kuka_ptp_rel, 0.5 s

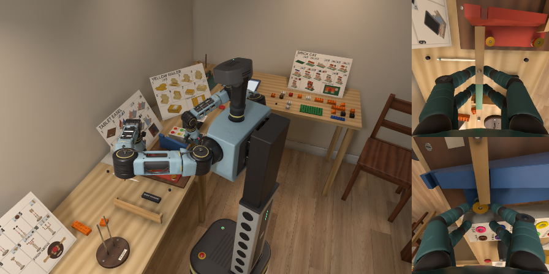R joints 73 41 -99 109 64 -90 66, 411 -180 53, 3 -26 -97, 99 13 0, 33, tips 19 -24 131, 19 25 131, -19 24 131, -19 -25 131. L joints 97 48 -105 103 90 -79 69, 484 200 162, 4 1 -100, -97 -26 -4, 5, tips 19 9 130, 19 -12 131, -19 -12 130, -19 9 130. Torso joints 712. Base. Camera -407 903 1212, 43 -64 -64, -82 -57 1

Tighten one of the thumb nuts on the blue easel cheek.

R: PTP_REL {A1 1.38, A2 2.36, A3 -2.47, A4 3.86, A5 -4.80, A6 4.69, A7 -20.38}
R: GRIP(32.7)
L: PTP_REL {A1 -0.02, A2 -0.01, A3 0.00, A4 -0.06, A5 0.01, A6 0.02, A7 -0.05}
L: GRIP(0.0)
